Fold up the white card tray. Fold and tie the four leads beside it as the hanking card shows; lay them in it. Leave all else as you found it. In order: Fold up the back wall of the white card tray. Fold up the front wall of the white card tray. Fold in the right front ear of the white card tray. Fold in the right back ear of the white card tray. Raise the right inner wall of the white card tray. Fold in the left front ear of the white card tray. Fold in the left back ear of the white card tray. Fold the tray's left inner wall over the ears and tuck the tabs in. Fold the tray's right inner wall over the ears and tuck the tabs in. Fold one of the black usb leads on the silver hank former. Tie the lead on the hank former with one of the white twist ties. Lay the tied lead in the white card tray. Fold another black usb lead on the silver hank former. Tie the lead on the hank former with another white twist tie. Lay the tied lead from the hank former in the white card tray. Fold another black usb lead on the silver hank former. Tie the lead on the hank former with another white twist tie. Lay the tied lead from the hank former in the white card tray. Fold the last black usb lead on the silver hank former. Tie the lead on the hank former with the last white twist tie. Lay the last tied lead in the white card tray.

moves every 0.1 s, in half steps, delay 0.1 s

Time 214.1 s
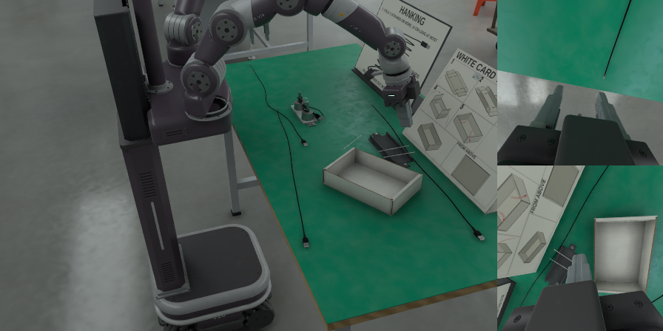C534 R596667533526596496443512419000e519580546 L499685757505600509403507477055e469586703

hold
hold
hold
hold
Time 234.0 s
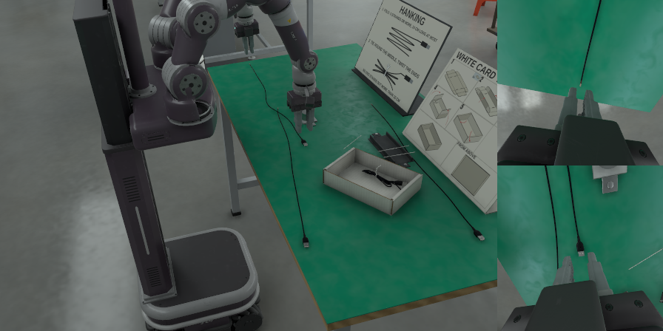C534 R531699587499600500596501528026e500582573 L487700752502600503404502474014e460598704

R497542496 L496544495
R497524496 L499524497
hold
hold
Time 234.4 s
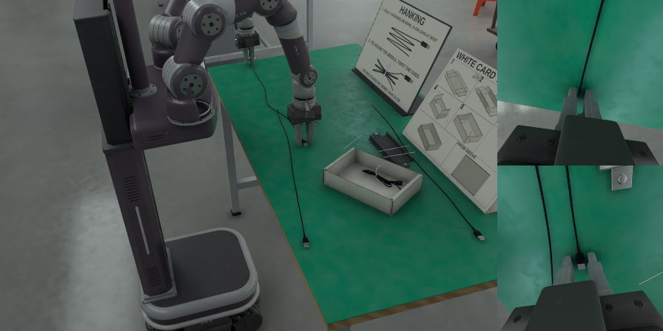C534 R531707586500600500596500529026e503587574 L486708752501600502404502474014e461602706

hold
hold
R498502499 L498500499
R498504499 L498504499
R499506497 L498506499
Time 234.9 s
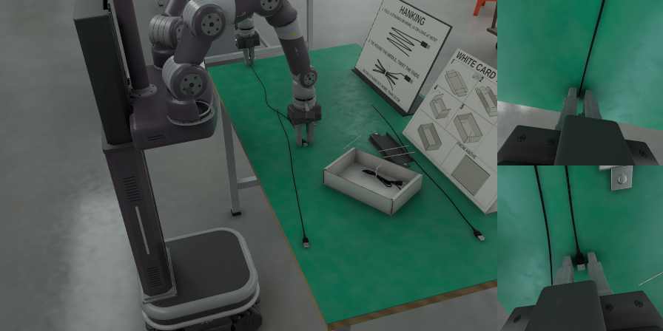C534 R531707587500600500596500529026e503587574 L486708752501600502404502474014e461603706

R499506497 L499506497
R499506497 L499506497
R498506499500500500474 L499506497500500500486
hold
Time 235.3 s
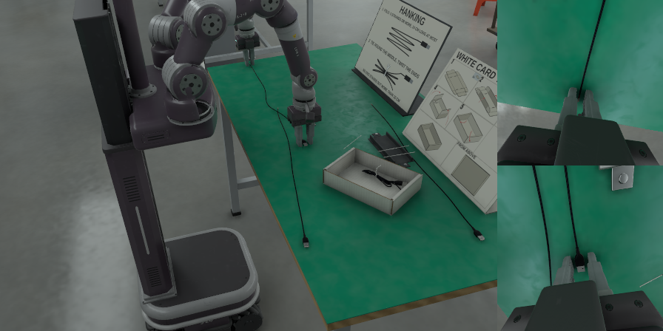C534 R531708587500600500596500529026e504588574 L486709752502600502404502474013e461603706

hold
hold
hold
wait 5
R498466499 L502464496504500497500
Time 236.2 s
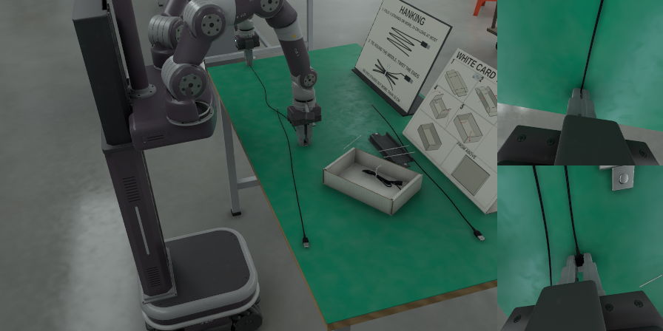C534 R531708587500600500596500529013e504588574 L486709752501600502404502474002e461603706

R497428501 L503424495507500495500
R497402501 L499396493507500495500
R494400499 L496394491506500496500
R497400501 L498396495506500496500
